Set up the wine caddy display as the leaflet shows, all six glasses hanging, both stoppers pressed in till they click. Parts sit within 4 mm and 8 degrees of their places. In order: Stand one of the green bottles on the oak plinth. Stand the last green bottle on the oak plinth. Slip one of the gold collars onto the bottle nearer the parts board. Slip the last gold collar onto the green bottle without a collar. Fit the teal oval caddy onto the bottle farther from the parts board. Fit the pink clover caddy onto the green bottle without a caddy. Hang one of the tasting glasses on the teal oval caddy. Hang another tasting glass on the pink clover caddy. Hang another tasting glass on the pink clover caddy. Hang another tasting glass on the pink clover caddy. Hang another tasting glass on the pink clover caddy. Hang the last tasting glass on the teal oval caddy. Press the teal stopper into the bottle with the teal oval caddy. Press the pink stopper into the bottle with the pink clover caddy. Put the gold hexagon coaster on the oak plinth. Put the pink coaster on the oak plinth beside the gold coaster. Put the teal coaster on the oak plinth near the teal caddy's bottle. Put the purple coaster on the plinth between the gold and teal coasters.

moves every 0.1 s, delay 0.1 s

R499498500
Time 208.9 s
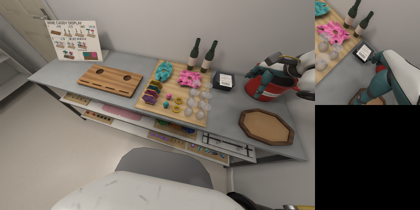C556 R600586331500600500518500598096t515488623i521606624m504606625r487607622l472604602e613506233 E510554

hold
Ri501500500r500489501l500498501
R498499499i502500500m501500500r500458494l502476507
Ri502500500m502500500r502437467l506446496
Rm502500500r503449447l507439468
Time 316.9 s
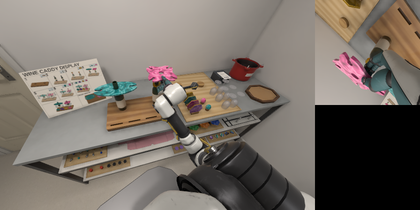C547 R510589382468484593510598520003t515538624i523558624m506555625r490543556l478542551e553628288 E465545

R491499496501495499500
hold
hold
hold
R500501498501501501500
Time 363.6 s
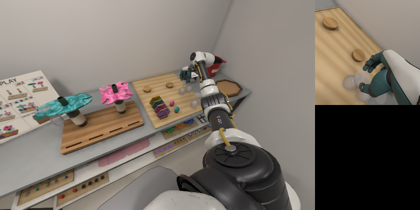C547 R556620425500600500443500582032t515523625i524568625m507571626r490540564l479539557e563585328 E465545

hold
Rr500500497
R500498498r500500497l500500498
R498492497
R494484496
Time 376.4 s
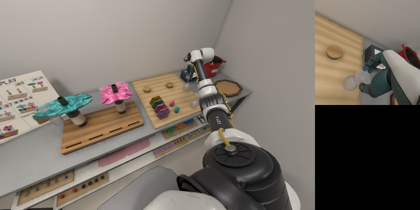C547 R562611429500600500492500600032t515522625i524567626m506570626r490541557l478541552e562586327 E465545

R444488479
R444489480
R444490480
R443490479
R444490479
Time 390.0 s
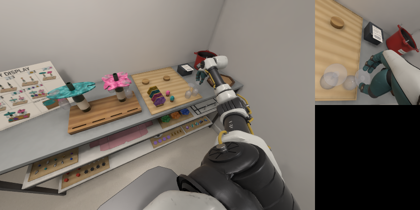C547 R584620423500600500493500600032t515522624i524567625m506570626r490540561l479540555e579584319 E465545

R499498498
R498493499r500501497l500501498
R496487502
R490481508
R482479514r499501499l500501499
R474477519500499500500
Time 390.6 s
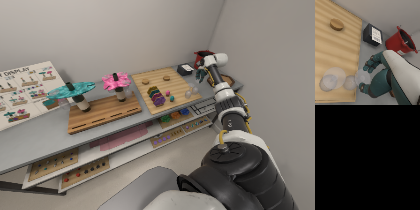C547 R581615426500600500493500600032t515522624i524568625m506570626r490541557l479540552e572583324 E465545

R468476519500498499500
R461475513500496499500r500501499l500501499
R454475504500495499500
R450475495501493500500
R448477488501493500500
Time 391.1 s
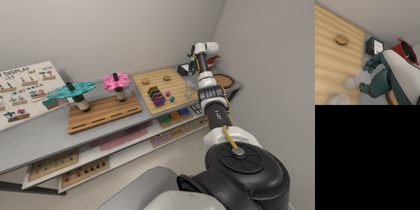C547 R566606433500600500488500599032t515522624i524568625m506570626r490542556l478542551e557578332 E465545

R447479483500492500500
R446480481500491500500
R446481479500491500500
R447484477499491500500
R447485475499491501500
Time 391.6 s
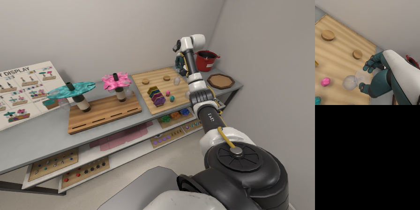C547 R540596426501600501475499597032t515522624i524568625m506570626r490543556l478542551e550584332 E465545

R447487473500491501500
R448490471500491500500
R449493470499491500500
R449495469499491500500
R450497468500492500500
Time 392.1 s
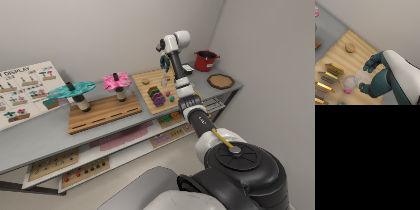C547 R513591413501600501460500592032t515522624i524568625m506570626r490543556l478542551e538591330 E465545

R451500466500492501500
R452502465500492501500
R454505464499492500500
R454506464499492500500
R453506464500491500500
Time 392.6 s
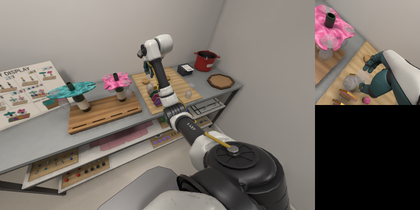C547 R487593396500600500447500585032t515522624i524568625m506570626r490543556l478542551e518601322 E465545

R452506464500490500500
R453505467500489500500
R453504470500488500500
R454503473500487500500
R454502476499486500500
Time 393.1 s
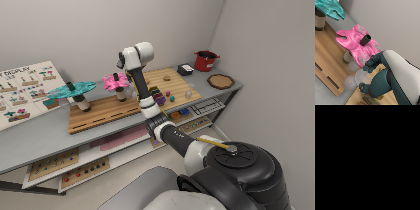C547 R466596381500600501434500575032t515522624i524568625m506570626r490543556l478542551e502604313 E465545

R453500479499484500500
R454499482500483500500
R458497486500483500500
R462497490500483501500
R466497493500484501500
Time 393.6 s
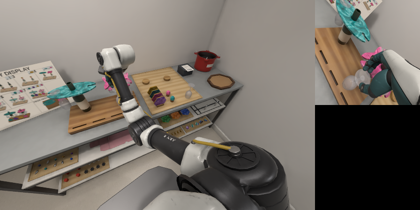C547 R441597372501600500414501552032t515522624i524568625m506570626r490543556l478542551e486597306 E465545

R469498495500485501500
R474499499501487500500
R479500502501489500500
R486501507500493501500
R493502510500495501500
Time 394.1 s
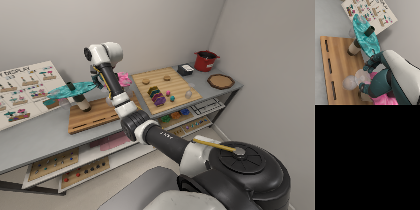C547 R428597372500600500405500530032t515522624i524568625m506570626r490543556l478542551e482590309 E465545

R499501508
hold
R500498499
hold
hold
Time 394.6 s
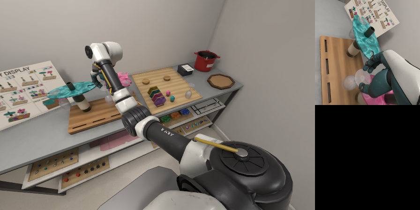C547 R427598375500600500404500527032t515522624i524568625m506570626r490543556l478542551e483588310 E465545

R501500503
R503502508
R505502511
R505501511
R505499511
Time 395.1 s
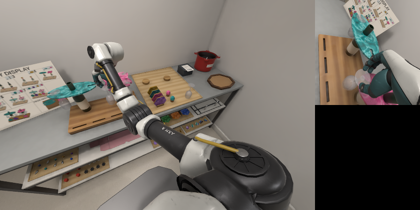C547 R429599378500600500404500527032t515522624i524568625m506570626r490543556l478542551e485587313 E465545

R505499510
R505501509
R504502508
R502501504
hold
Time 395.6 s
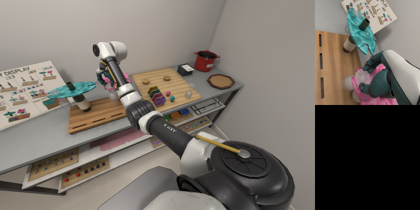C547 R431600383500600500404500527032t515522624i524568625m506570626r490543556l478542551e487585316 E465545

R500498499
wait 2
Rt501509498i500498499m500495498r500500501l500499501
Rt500505499i500501500m500499499r500499502l501498502
Rt500499500i500505500m500502499r500498505l501499504
Rt500497500i500506500m500503499r500498508l501498505
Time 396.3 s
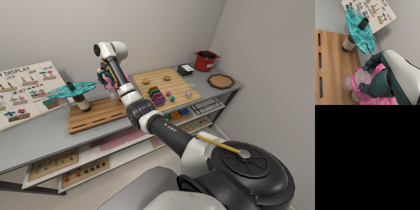C547 R431600384500600500404500527032t515523624i524569625m506571626r490542557l478541552e487585316 E465545

Rt500496500m500503500r500499507
Rl500500502
Rr500500502l500500502
hold
Rr500500501l500500502
hold
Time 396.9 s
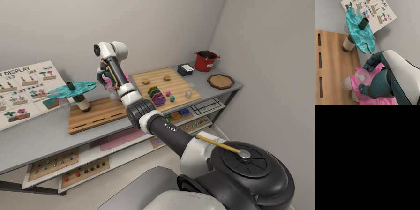C547 R431600384500600500404500528040t515519624i524574625m506574625r490540566l478539558e487585316 E465545

Rl500500501
R500497498
R499492498
R500486498
R506485499
R514488500
R527488501500501500500
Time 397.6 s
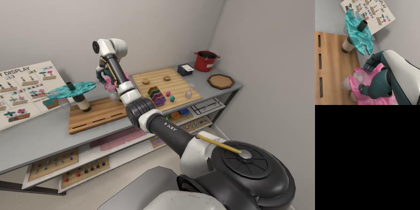C547 R432597384500600500404500527040t515519624i524574625m506574625r490540566l478539559e487584317 E465545

R538487502500502500500
R549489505500505499500
R555493508500509500500
R558499510500513500500
R558502511500515500500
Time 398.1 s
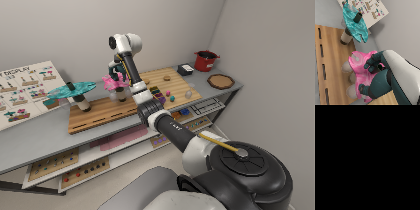C547 R454592387500600501407499536040t515519624i524574625m506574625r490540566l478539559e502592322 E465545

R557505512500515499500
R557506512500516499500
R556507512499515500500
R556508513499513500500
R557508513500510500500
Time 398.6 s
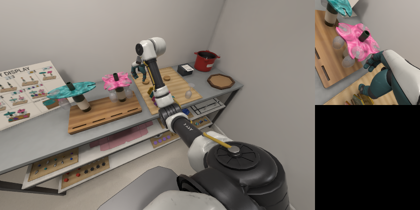C547 R480596393500600501418500558040t515519624i524574625m506574625r490540566l478539559e521599324 E465545

R556508513500508500500
R556507513500506500500
R556507513
R556508514500502500500
R556509514
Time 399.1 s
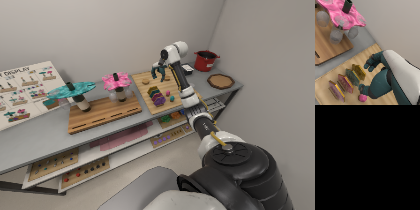C547 R508600400500600500426500567040t515519624i524574625m506574625r490540566l478539559e551598325 E465545

R556509514
R555509513501502500500
R555509514
R556509514501502499500
R555509514500502500500
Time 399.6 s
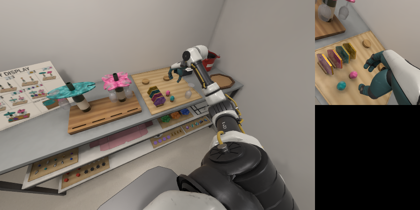C547 R536606407500600500428500569040t515519624i524574625m506574625r490540566l478539559e574588321 E465545

R552509512500502500500
R547507511
R540506509501501499500
R532505507
R524503505500501500500
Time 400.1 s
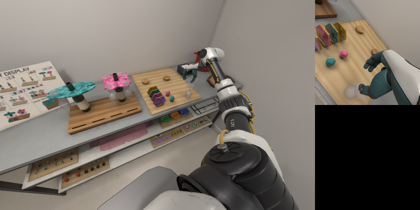C547 R561611414500600500430500571040t515519624i524574625m506574625r490540566l478539559e580581320 E465545

R513501502
hold
hold
hold
hold
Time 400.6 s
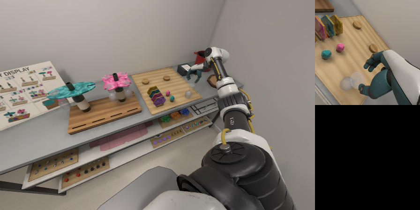C547 R567612416500600500430500572040t515519624i524574625m506574625r490540566l478539559e578579322 E465545

R500504497
R499510497
R499513497
R499513498
R500511498501501499500
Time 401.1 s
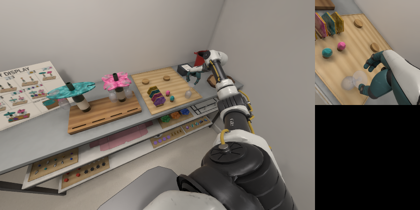C547 R567617415500600500430500572040t515519624i524574625m506574625r490540566l478539559e579581321 E465545

R499507498
R499503497
hold
hold
hold
hold
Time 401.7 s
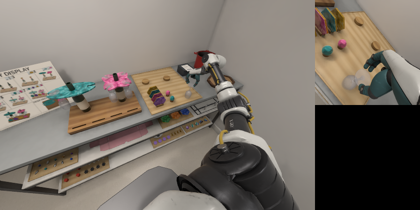C547 R567620415501600501431500572040t515519624i524574625m506574625r490540566l478539559e579582320 E465545

Rt500505500i500495500m500495500
Rt500510500i500491500
Rt500506500i500496500m500495500
Ri500496500m500495500
Rt500502499i499500500m500498499
Rt501507499i499498500m500496499r500500498l501500499
R500499498t501511498i499497499m500495498r500500497l501500497
hold
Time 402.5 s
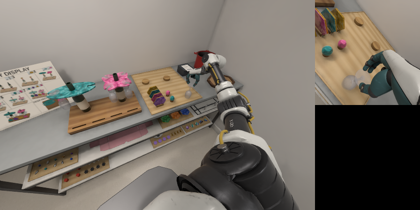C547 R567620416501600501431500572032t515523624i523568625m506571626r490540565l479539559e579582320 E465545

Rr500500497
Rr500500497l501500498
Rl501501498
Rr500500497l500501498
R499495498
R497487498r500501497l500500498
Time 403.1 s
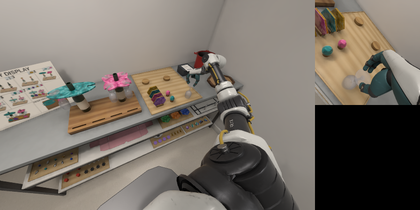C547 R567620416501600501431500572032t515523624i523568625m506571626r490540561l479540554e579582320 E465545

R491478497500500500500
R481471494r500501498l500501498
R470469492
R461469490r499501498
R455469490
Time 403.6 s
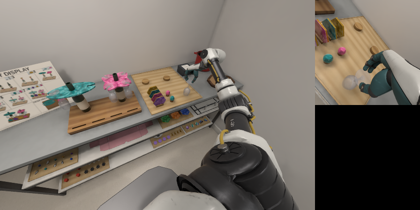C547 R558609414501600501431500572032t515523624i523568625m506571626r490541557l478541552e579582321 E465545

R453470489
R453471490500499501500r500502499l500500499
R455472490
R459474491
R464477492
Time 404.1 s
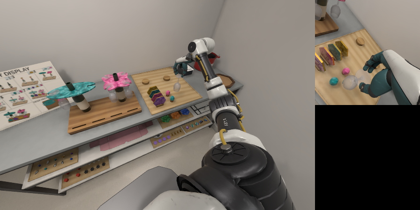C547 R538597410500600501430500572032t515523624i523568625m506571626r490543556l478541551e570585325 E465545

R471481493
R477484494
R485489495
R493493496
hold
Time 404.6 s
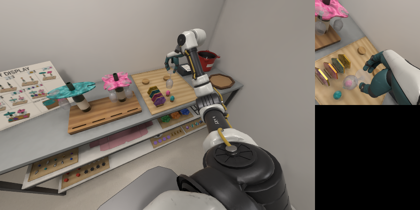C547 R525588408500600501430500572032t515523624i523568625m506571626r490543555l478541551e558587329 E465545

hold
R500498499
B500501500
B503507500
B509517499
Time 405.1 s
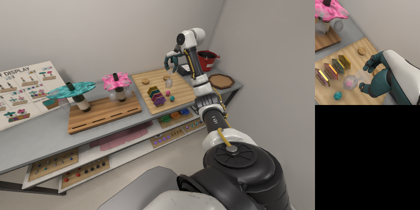C547 R524588408500600500430500572032t515523624i523568625m506571626r490543555l478541551e557586329 E465545

B516529499
B521540499
B525548498
B527553498
B528554498
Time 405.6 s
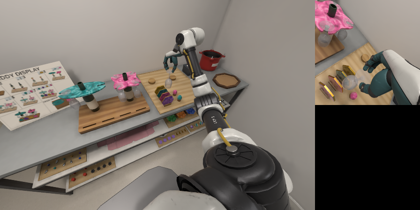C547 R523588407500600501430500572032t515523624i523568625m506571626r490543555l478541551e556587329 E465545

B526551498
B523545498
B519537499
B514526499
B508514500
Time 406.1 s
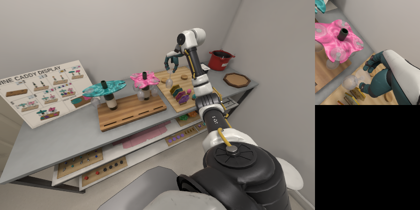C547 R525588408500600501430500572032t515523624i523568625m506571626r490543555l478541551e560586329 E465545

hold
hold
hold
hold
hold
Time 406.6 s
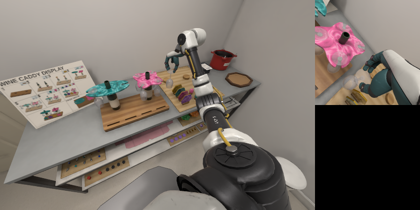C547 R525588408500600500430500572032t515523624i523568625m506571626r490543555l478541551e557586329 E465545

hold
hold
hold
R499499488
R496499476500501500500
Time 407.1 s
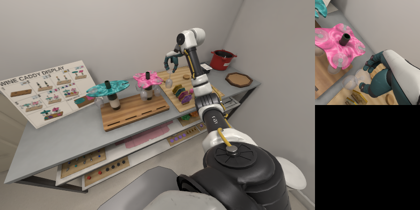C547 R524588408500600501430500572032t515523624i523568625m506571626r490543555l478541551e557586329 E465545

R494500462500502500500
R491501454
R485506449500501500500
R477512451
R470519457499501501500
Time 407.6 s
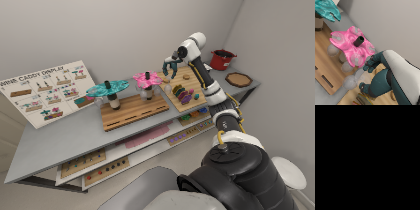C547 R519590388501600502432499573032t515523624i523568625m506571626r490543556l478541551e578588318 E465545

R463524462
R460526469499500500500
R457527474500499500500
R455525480500498500500
R454520484500496500500
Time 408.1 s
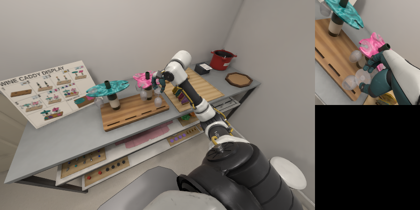C547 R503602373500600501432499574032t515523624i523568625m506571626r490543555l478541551e562607314 E465545

R456512490500495499500
R459504496500494499500
R461495502500493499500
R464488508500492500500
R466481513500491500500
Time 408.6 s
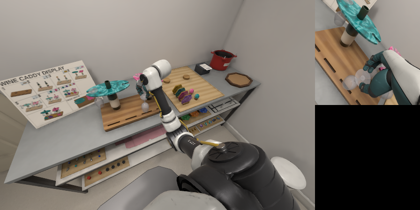C547 R482608370500600500426500567032t515523624i523568625m506571626r490543556l478541551e525618308 E465545

R468478518500492500500
R471478523500494500500
R476481526501498500500
R484486530501503500500
R490490532501507501500
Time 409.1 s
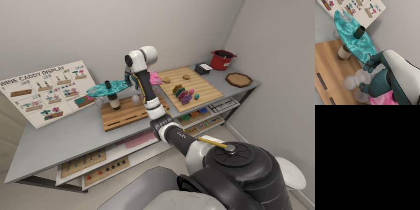C547 R467599380500600500419501559032t515523624i523568625m506571626r490543555l478541551e508605315 E465545

R494494531501510501500
R494497527501511500500
R490500516501509500500
R487501506
R491501500501503500500
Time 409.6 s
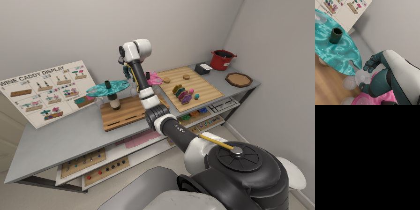C547 R463597394500600500428500569032t515523624i523568625m506571626r490543555l478541551e503596320 E465545

hold
hold
hold
hold
R495501496
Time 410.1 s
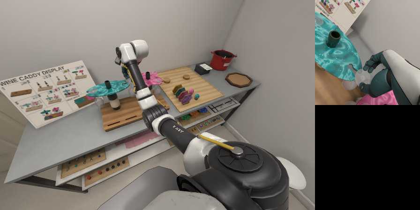C547 R461598395500600500430500571032t515523624i523568625m506571626r490543556l478541551e501596319 E465545

R490503494
R486503493
R486501492
R486500492
R487500492
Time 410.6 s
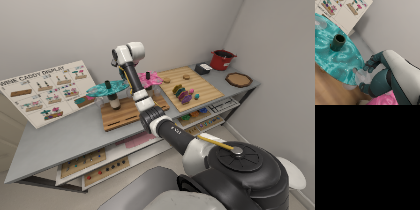C547 R456599392500600500430500571032t515523624i523568625m506571626r490543556l478541551e497596316 E465545

R488501493
R490501494
R493501495
hold
hold
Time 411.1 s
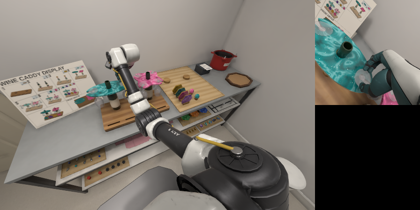C547 R451600390500600500430500571032t515523624i523568625m506571626r490543556l478541551e494596314 E465545

hold
Rt501509498m500495498r500499501l500500501
Rt501504499i500501500m500499499r500498504l501498502
Rt500499500i500505501m500502500r500498507l501498505
Rt500496500i500506500m500503500r500498508l501498507
Rm500503500r500499503
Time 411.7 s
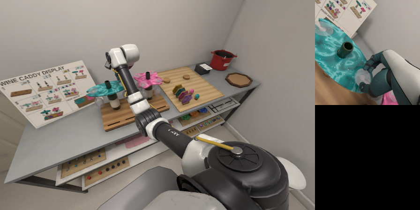C547 R451601390500600500430500571034t515523624i523571626m506572625r490541561l479539554e494596314 E465545

Rr500500502
Rr500500502l500500502
hold
Rr500500502
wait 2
R500490499t500495500i500505500m500505500
R502482499
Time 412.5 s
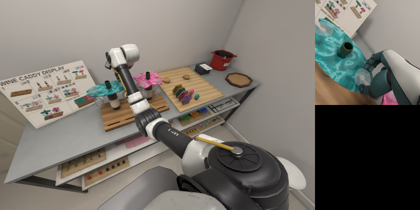C547 R451600390500600500430500571041t515519624i523574625m506575625r490540566l479539560e494596314 E465545

R511478501500502500500
R522480503500504500500m500501500
R537481506500506500500
R547480509500507501500
R555480511500509500500
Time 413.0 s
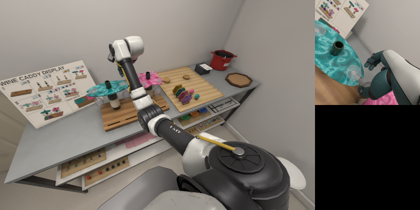C547 R459592392500600500433500574050t515514624i523579625m506580626r490540566l479539560e498594318 E465545

R557481511500510500500
R557485510500512500500
R557489510499514500500
R557495510499516500500
R558501510500517500500
